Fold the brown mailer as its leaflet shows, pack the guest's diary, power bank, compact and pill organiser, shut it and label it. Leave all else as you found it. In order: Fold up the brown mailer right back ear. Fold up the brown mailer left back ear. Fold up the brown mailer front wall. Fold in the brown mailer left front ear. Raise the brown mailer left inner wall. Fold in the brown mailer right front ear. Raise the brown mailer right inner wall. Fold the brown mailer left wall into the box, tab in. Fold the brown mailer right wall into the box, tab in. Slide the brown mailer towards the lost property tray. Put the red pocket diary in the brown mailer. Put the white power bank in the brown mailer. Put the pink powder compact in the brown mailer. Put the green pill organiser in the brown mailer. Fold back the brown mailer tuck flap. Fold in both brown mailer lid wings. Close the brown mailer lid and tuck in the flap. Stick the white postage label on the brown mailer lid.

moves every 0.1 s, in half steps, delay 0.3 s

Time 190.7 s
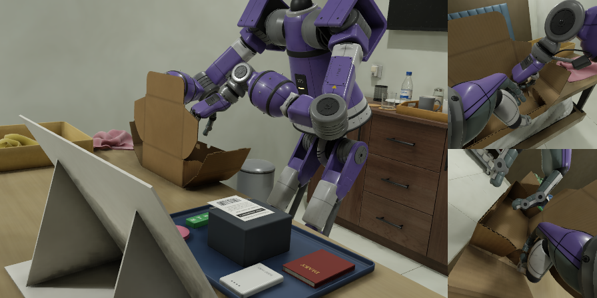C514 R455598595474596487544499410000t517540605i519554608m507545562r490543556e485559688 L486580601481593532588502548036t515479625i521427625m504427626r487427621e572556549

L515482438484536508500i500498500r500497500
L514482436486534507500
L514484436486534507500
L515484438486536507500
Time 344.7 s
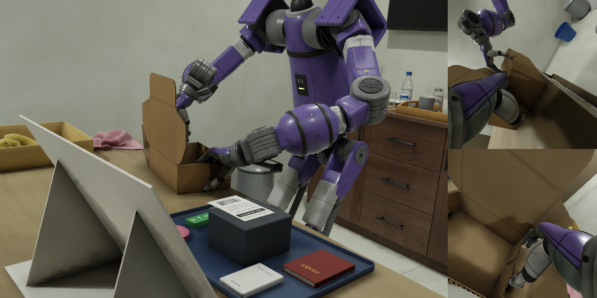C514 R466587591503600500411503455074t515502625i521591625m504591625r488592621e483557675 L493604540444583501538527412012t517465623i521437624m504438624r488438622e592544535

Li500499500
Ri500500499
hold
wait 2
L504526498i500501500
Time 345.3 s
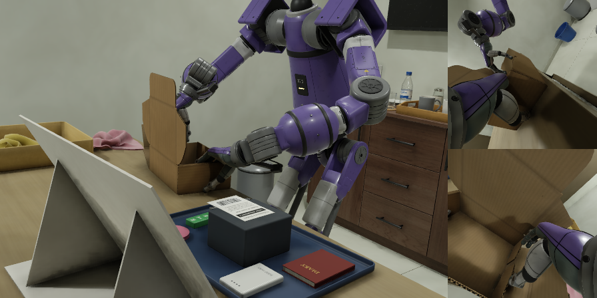C514 R467587591503600500411502455074t515502625i521591626m504591625r488592621e483557675 L493604540444583502538527411017t517467623i521434624m504436624r488435622e592544535

L504524498
L504518498
Ri500500501 L504514498
L502510499
L502504499
L502500499
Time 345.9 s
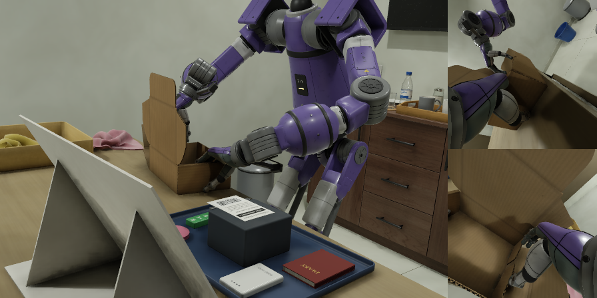C514 R466587591503600500411503455074t515502625i521591625m504591625r488592621e483557675 L493604540444583501538527411016t517467623i521435624m504436624r488435622e592544535

L502498499
L502492499
Ri501502500 L502488499
L502490499
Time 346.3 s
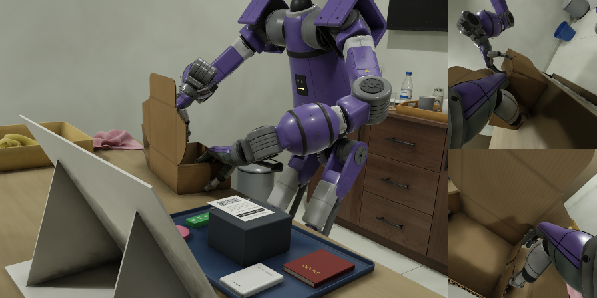C514 R466587591503600500411502455074t515502625i521590626m504591625r488592621e483557675 L493603540443582501537526411016t517467623i521435624m504436624r488435622e593543535

Lt500503500m500499500r500498500
Lt499504501i500500501m500498501
L498502501t499505501
Li500499501
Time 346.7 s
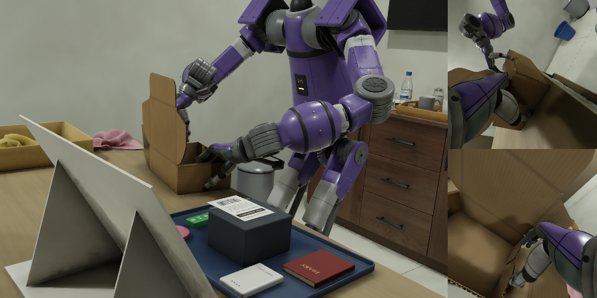C514 R466587591503600500411503455074t515502625i521591626m504591625r488592621e483557675 L494601540442582500537526411016t517467623i521435624m504436624r488435622e594543535

Ri500502500 Lt499502500
Ri500503499
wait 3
Ri499502500
hold
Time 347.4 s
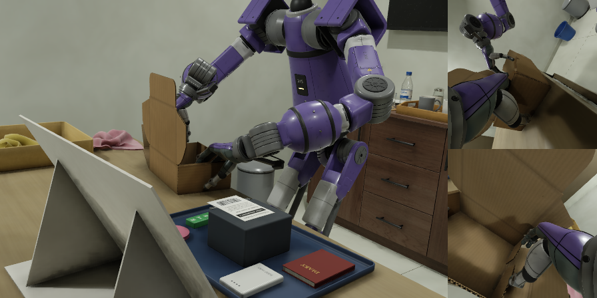C514 R466587591503600500411503455074t515502625i521591625m504591625r488592621e483557675 L493601540442581500537527411023t515472624i521434626m504434625r488434622e594543535

hold
L499504498
Ri500503501
hold
hold
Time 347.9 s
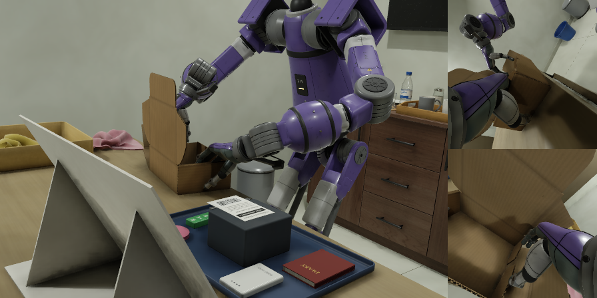C514 R466587591503600500411503455074t515502625i520591625m504591625r488592621e483557675 L493601540442581500537527411023t515472624i521434626m504434625r488434622e594543535

Ri501503500
L498484501t500505500i500495500m500495500r500495500
Ri501503499 L499452503e512470483
L497418504m500496500r500496500e518452476
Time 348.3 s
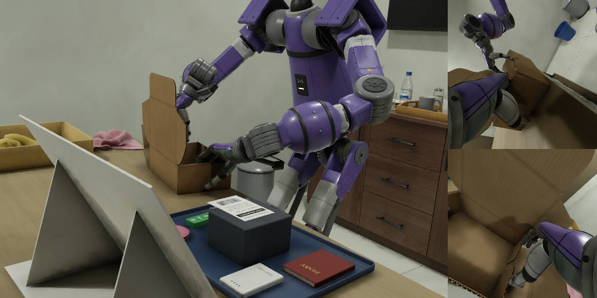C514 R467587591503600500411503455074t515502625i520591626m504591625r488592621e483557675 L493601540442581500537527411023t515472624i521434626m504434625r488434622e594543535

L496398502501498497500t500508500i500493500m500493500r500493500e521446475
L495412504504490494500t500512500i500488500m500488500r500488500e517454479
L492450511507478488500t500515500i500485500m500485500r500486500
R499492503t500502500i500498500m500499500r500499500 L488484517509470482500r500490500
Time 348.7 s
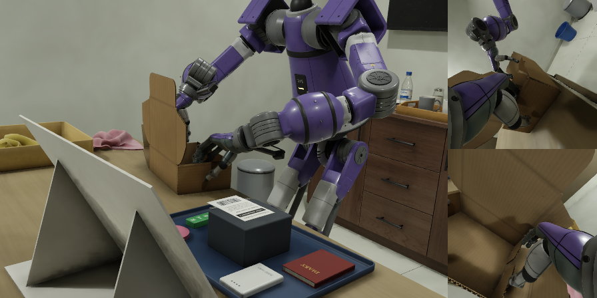C514 R466587591503600500411503455074t515502625i521591625m504591625r488592621e483557675 L493592540442581500537526411033t515477624i521429626m504429625r488429622e596538532

R503458505t500507501i500495501m500498500e485482492 L486496518511466482500
R506430504500494500500t500512501i500492501m500496500 L488496517511466482500
R509424505496482502500t500499500i500501500m500500499 L491496518511466482500
R509444505495472503500m500501500 L491498518511466482500
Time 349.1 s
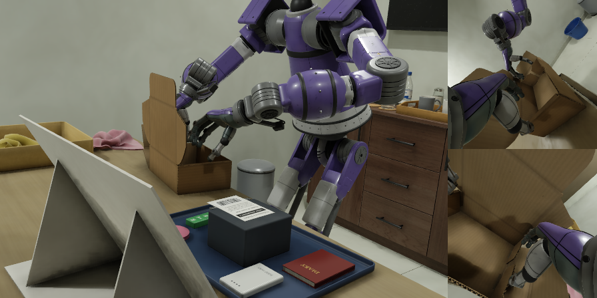C514 R467586591503600501411503455074t515503625i521592625m504591625r488592621e483557675 L492580542449586496550526418063t515492624i521414626m504414625r488414622e598530529

R504466505494466505500 L488498517511466482500
R504484505494464505500 L486498518513468481500
R504490505492462506500 L488498517513466481500
R504490505491462504500 L490498516511466482500
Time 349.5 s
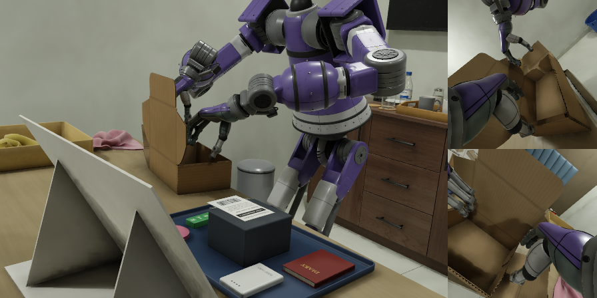C514 R468573592502600499416501445068t515506625i521589626m504590625r488591621e479553676 L490580545462592492572524435066t515493624i521413626m504413625r488413622e596525527

R504488505491462504500 L490498516510466480500
R504488505491462504500 L487498515510466480500
R504490505492462506500 L487498515511466482500
R504490505492462506500 L487504515511466482500
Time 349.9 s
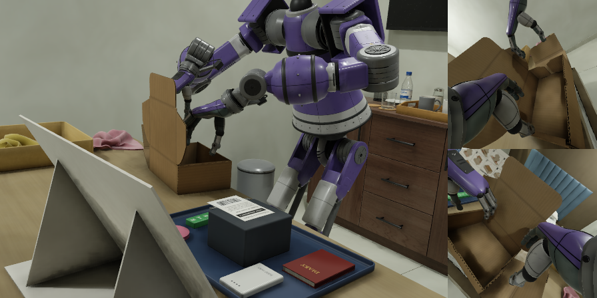C514 R469570593498600494434494425071t515504625i521590625m504590625r488591621e477551684 L488580549477597493588518455066t515493624i521413626m504413625r488413622e592523526

R504488505491464504500 L489514514509468482500
R504488505493464503500 L491542513508474485500
R504490505493462503500e490476531 L494582507505484491500e478532515
R504490503493466503500e490476527 L499604503e485538516
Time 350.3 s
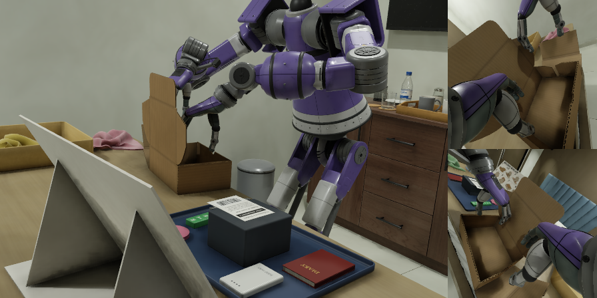C514 R470567593497599488457487411071t515504625i521590625m504590625r488591621e475548692 L487580552492600497597507479066t515493624i521413626m504413625r488413622e585525527

R502492504493472503500 L500598500
R501494502495482503500 L500576500
L500560500
R500500500500498500500 L500536500
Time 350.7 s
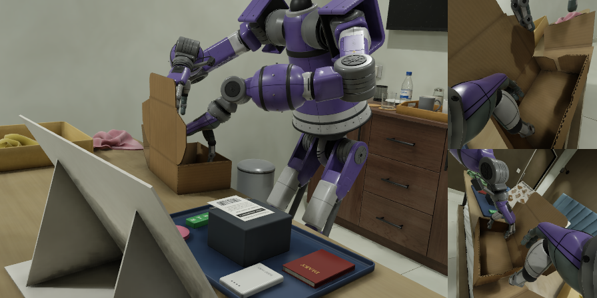C514 R471565594498598481482481403071t515504625i521590625m504590625r488591621e474543698 L485594554500600500600500491066t515493624i521413626m504413625r488413622e580531530

hold
L504520500
hold
Lt500498501
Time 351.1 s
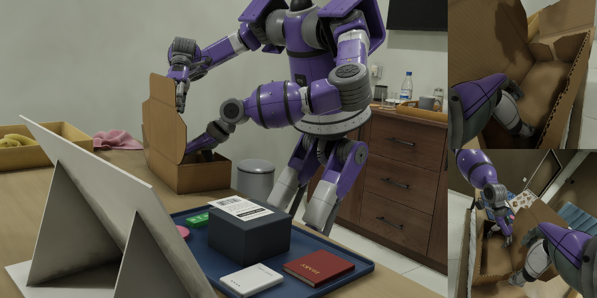C514 R471564594498598479490479403071t515504625i521590625m504590625r488591621e473542700 L485604554499600500600501491067t515495624i521413626m504414625r488413622e579536532

Lm500498501
Lt501497501i501499500
L506520499
hold
Lt501496500i500499499m500497500
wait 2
Lm501497501
Li500501501
Lt501496501
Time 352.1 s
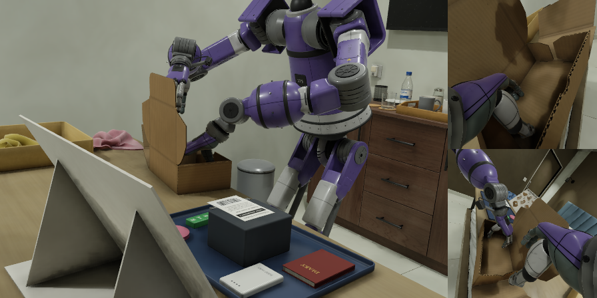C514 R471564594498598479490479403071t515504625i521590625m504590625r488591621e473542700 L485604554499600500600501491067t515495624i521412625m504413625r488413622e579536532

hold
R496502497 Lm500497501
hold
R495502504498498501500t500501500i500497500m500497500r500497500 Li500502500m500500501
R484506532493490499500t500506500i500495500m500495500r500495500 Lt501491500i500505500m500502500
R471512566486482498500t500508500i500495500m500495500r500495500 Lt501485499i500508500m500504500
R459516592479474499500t500502500i500495500m500495500r500495500
